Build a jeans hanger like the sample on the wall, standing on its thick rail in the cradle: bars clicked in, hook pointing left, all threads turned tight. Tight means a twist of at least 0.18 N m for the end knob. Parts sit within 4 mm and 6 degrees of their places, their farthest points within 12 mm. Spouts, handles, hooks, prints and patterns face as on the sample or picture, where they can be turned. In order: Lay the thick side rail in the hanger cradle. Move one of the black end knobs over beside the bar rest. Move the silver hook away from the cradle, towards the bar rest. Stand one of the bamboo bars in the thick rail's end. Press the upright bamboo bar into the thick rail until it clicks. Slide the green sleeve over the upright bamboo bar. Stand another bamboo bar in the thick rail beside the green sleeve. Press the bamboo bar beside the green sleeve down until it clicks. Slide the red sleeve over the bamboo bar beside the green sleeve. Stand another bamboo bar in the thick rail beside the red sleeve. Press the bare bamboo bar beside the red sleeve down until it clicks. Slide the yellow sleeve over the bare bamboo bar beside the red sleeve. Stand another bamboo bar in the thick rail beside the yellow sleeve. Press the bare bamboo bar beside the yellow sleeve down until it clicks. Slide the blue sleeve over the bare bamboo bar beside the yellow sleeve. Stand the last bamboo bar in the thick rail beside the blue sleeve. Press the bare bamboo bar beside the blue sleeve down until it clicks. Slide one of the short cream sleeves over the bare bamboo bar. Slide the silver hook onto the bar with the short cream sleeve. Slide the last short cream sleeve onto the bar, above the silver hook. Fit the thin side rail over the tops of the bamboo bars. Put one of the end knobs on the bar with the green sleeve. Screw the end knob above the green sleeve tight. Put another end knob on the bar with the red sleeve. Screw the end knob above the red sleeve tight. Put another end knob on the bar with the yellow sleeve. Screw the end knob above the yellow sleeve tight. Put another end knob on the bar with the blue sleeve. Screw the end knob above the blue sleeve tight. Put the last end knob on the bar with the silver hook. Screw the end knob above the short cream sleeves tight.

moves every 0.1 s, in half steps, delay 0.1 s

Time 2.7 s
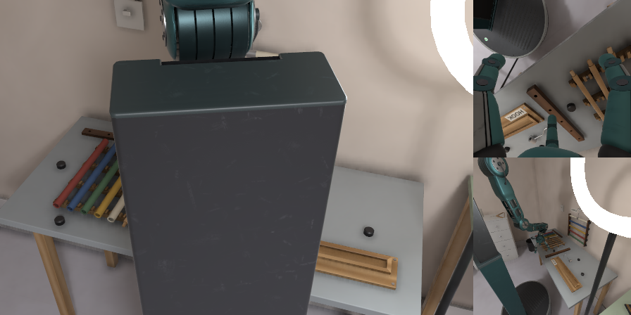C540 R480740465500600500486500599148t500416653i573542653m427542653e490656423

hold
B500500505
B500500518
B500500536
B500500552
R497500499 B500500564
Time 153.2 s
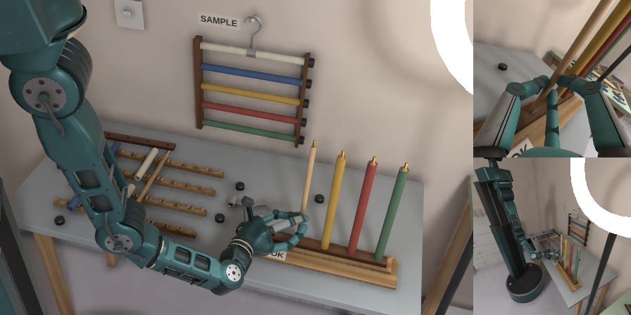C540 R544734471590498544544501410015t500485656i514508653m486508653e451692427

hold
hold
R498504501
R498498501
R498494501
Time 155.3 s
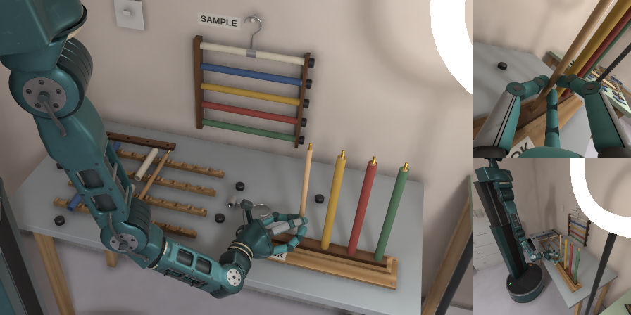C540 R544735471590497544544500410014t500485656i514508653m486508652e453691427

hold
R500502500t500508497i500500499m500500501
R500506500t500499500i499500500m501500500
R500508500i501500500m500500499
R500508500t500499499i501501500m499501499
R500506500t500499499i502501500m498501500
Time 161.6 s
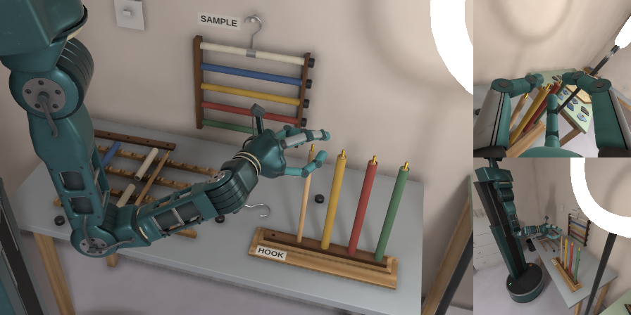C540 R544667466593500538538500407036t500475652i523513653m477513653e437693426

R475494504
R488498504
hold
hold
hold
R488502499i499500500
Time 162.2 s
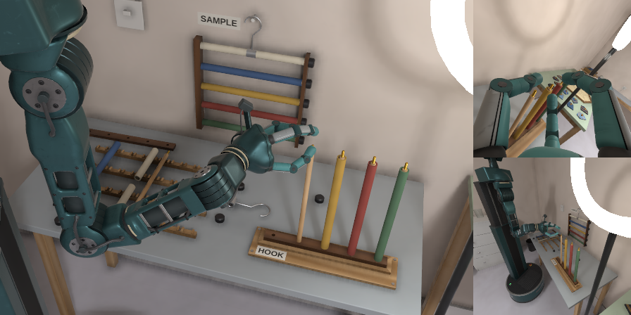C540 R541666466593500538538500407036t500474652i523513653m477513653e434693426

R476504501499498503500
R454512512493494508500
R437526525487488513500
R425538538480484519500
R424548545479482524500
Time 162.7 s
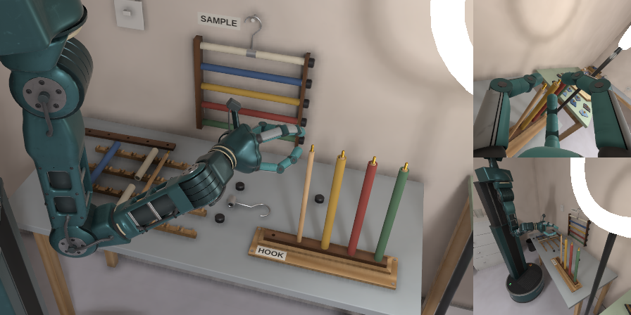C540 R530670470590509542543497410036t500474652i522513653m477513653e425693425

R427552550475480526500
R429554551475478526500
R429554551475478526500
R429556549475480526500
R426556548475480526500
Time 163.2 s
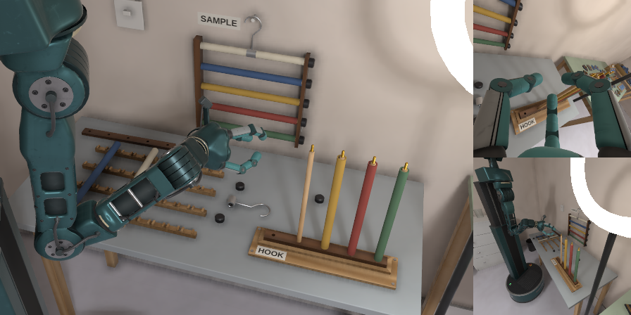C540 R511685483577538552559489420036t500474652i522513653m477513653e421692422

R420556547475480526500
R415556545475480526500
R410554543475482526500
R405550539474482524500
R402548536474482524500
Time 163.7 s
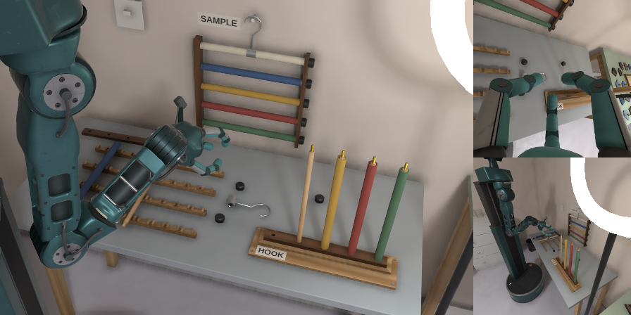C540 R491698493559562552573487432036t500474652i522513653m477513653e423692418

R400544532476484523500
R399542531475484522500
R395542528475484522500
R394542529475484522500
R393540527475486522500
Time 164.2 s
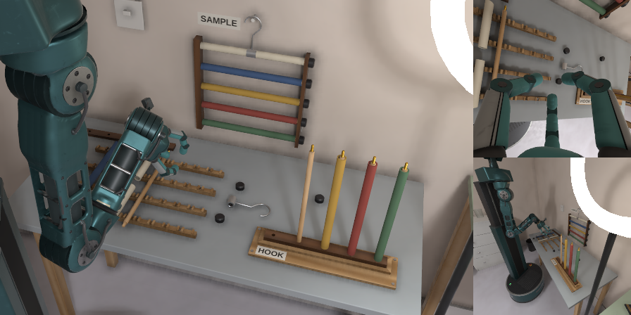C540 R462712501537584540584488448036t500474652i522513653m477513653e430693417

R394538526477486521500
R394538526477486521500
R394540526476486519500
R394542524476486519500
R394544524476486519500
